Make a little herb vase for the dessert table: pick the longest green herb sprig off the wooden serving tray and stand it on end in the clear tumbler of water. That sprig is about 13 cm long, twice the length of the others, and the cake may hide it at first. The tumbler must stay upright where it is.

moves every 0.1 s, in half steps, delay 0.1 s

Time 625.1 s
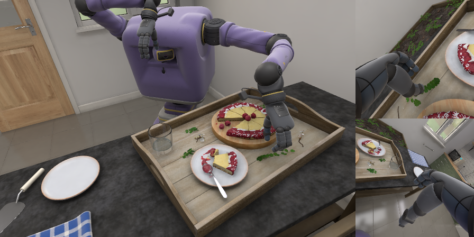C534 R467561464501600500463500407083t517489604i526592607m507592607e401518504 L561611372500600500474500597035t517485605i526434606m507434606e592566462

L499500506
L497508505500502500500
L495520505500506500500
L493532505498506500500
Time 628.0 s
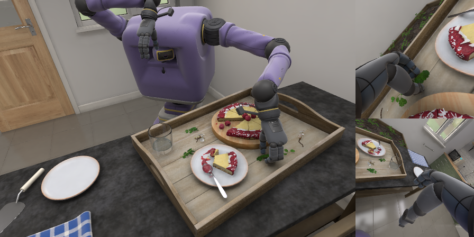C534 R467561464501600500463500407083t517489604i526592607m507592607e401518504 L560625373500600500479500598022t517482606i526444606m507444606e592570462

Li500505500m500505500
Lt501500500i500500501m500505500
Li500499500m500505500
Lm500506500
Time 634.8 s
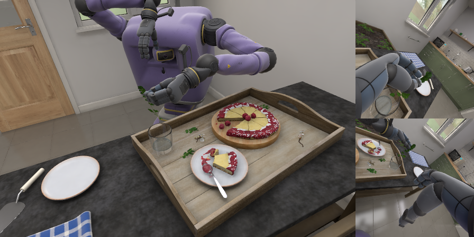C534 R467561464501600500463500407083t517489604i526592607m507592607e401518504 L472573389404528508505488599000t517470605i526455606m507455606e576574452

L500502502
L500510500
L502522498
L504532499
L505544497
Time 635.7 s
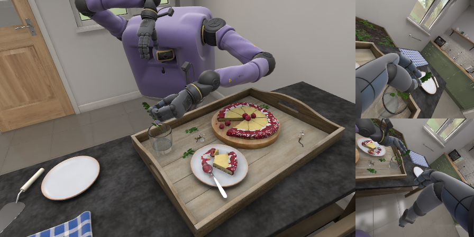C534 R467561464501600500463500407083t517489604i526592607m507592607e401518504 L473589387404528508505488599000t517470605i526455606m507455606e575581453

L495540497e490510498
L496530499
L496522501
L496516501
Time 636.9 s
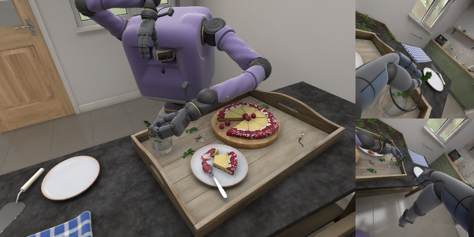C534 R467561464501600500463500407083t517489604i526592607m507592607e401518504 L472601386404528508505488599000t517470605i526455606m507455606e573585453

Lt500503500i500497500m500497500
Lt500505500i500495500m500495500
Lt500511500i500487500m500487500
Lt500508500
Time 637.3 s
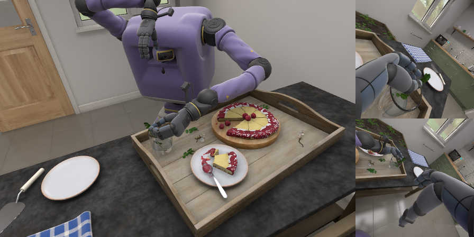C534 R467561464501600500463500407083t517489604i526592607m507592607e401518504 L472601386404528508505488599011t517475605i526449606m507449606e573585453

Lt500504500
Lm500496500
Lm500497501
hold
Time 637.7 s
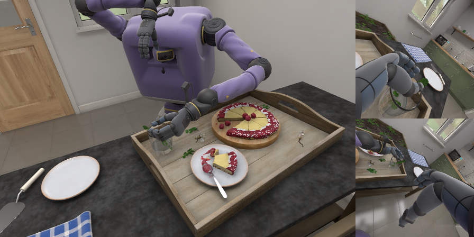C534 R467561464501600500463500407083t517489604i526592607m507592607e401518504 L472601386404528508505488599023t517480605i526441606m507441606e573585453

L502492502
L505484503m500498501
L514474503
L522462503t500507500i500494500m500493500
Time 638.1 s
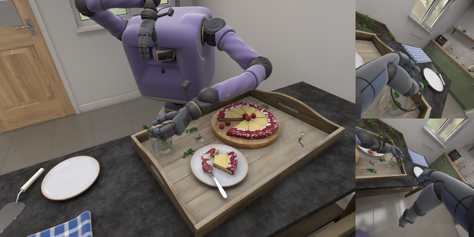C534 R467561464501600500463500407083t517489604i526592607m507592607e401518504 L474598386404528508505488599024t517480605i526440606m507440606e575583453

L528454504t500518500i500482500m500482500
L534448504t500528500i500471500m500471500
L539442500t500525499i500474500
L541442501t500517498m500483499
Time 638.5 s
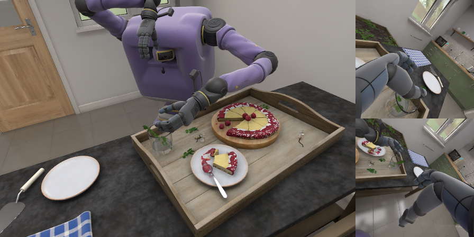C534 R467561464501600500463500407083t517489604i526592607m507592607e401518504 L481588385404528508505488599073t517503606i526415607m507415607e580578455

L538448502e521476509
L532458503e517480508
L520468502498502500500m500499500e509488504
L512480503
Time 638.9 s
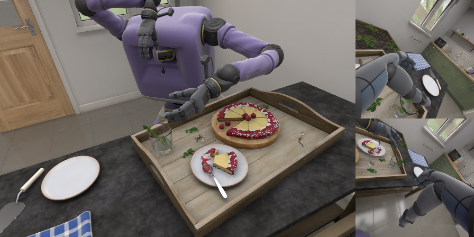C534 R467561464501600500463500407083t517489604i526592607m507592607e401518504 L489579385404528508505488599083t517511604i526408606m507408606e585573457

hold
hold
L499496504
hold
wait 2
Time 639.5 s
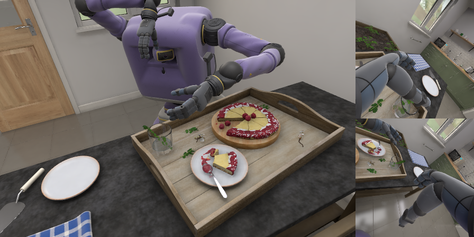C534 R467561464501600500463500407083t517489604i526592607m507592607e401518504 L489579385404528508505488599083t517511604i526408607m507408607e585573457

hold
hold
hold
hold
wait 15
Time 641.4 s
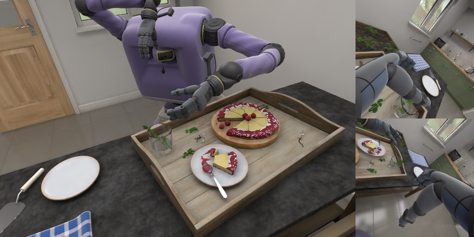C534 R467561464501600500463500407083t517489604i526592607m507592607e401518504 L489579385404528508505488599083t517511604i526408607m507408607e585573457

done
